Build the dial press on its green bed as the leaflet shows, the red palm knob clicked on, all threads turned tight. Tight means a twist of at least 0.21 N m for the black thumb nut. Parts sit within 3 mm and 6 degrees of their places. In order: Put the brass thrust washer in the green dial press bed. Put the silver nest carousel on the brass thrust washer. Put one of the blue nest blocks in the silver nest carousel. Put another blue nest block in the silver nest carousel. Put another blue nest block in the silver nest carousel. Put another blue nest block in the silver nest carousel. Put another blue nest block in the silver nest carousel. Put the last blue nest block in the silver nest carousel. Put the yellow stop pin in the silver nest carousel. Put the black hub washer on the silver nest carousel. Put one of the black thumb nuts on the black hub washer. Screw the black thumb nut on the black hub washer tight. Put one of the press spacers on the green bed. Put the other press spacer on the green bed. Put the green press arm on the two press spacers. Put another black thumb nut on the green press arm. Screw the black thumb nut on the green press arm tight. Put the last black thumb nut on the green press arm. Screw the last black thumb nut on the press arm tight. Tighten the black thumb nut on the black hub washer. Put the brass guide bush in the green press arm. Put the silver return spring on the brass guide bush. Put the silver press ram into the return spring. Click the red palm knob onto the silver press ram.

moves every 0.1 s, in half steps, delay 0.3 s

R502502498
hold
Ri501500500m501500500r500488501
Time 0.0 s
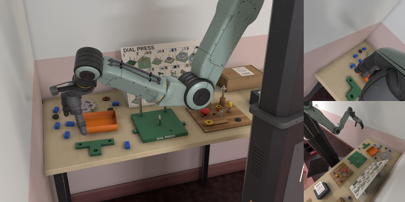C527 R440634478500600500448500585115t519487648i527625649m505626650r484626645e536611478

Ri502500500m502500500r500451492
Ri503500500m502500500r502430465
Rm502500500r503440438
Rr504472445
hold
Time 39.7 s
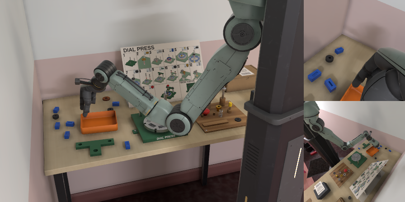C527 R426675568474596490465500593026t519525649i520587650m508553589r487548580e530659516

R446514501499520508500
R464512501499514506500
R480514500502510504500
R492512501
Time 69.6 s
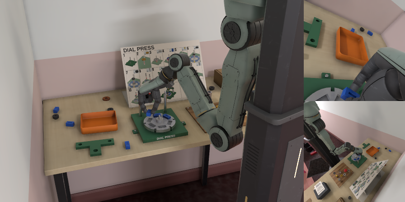C527 R498677568500600500404500530003t519541648i521572650m509553577r487552567e571672505

R500518498
R500512498
R500508498
R500506498
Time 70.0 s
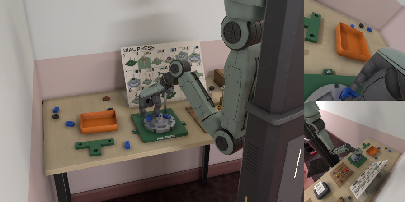C527 R498683568499600501406499533003t520541648i521572650m509554576r487552567e574672501

R500506496
hold
hold
Rt502510497i502490497
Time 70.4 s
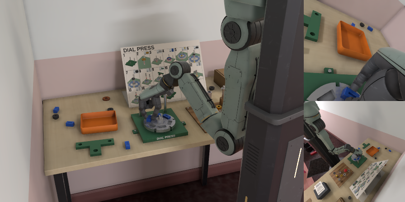C527 R498684568499600501406499533003t520541648i521572650m509554576r487552567e575672500

Rt501503499i501496499
Rt500499500i500501500
hold
Rt500499500i499501500
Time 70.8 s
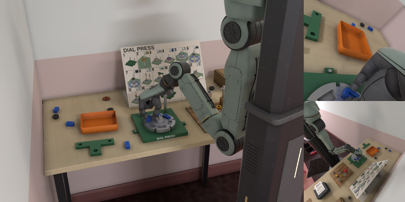C527 R498685568499600501405499533004t520541648i521572650m509554576r487552567e575672500

hold
Rt500497500i499502500
Ri499503500
Rt500496500
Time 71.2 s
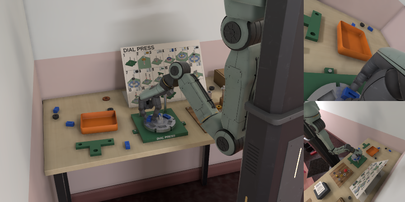C527 R498685568499600501406499533006t520539648i521574650m509554576r487552567e575672500

hold
hold
Rt500496501
Rt500495501i500501499
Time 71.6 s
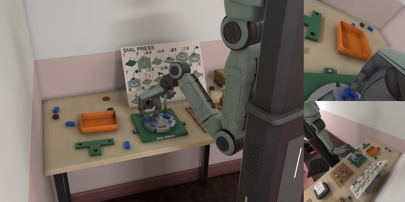C527 R498685568499600501406499533007t520539648i521576650m509554576r487552567e575672500

hold
hold
R500488498t500491501i499503500m500499503r500499502
R498472498500498500500t500489502m500498508r500497507
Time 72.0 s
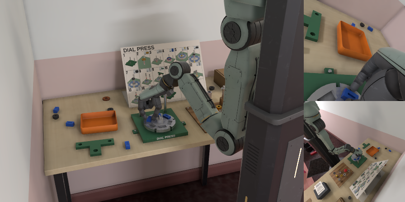C527 R498685568499600501406499533008t520538647i521577649m509554576r487552567e575672500

R494464497502490498500t500490502i500502501m500498509r500497509
R484464495504480498500t500498501m499499508r500498508
R466470493506472499500t500503499m499500506r500499506
R453480490506468499500t500505499m500500503
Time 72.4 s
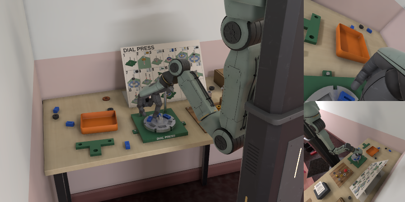C527 R497680568499600501405499531017t520530649i520580649m509552581r487550571e574672502

R445492489506466499500m500501503r500500502
R445496489508466501500
R445500489508466501500
R445502489506466501500
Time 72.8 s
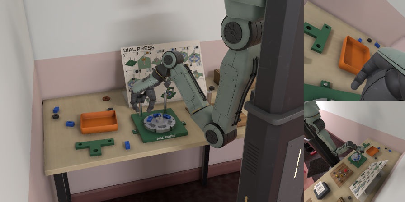C527 R489674567500600506400499509016t520531649i521580650m508552588r487548579e566671510

R445504487506466503500
R445506489508466503500
R447508489508466503500
R449510489508466505500
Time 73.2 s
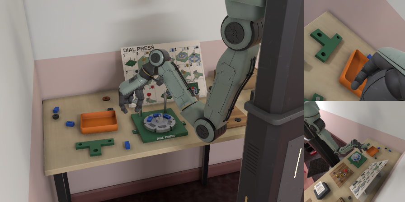C527 R476674565498599511402500483015t520532649i521580650m508553589r487548579e558669517

R449512489506466505500
R451514492506468505500
R461516490506474505500
R473518492504480502500
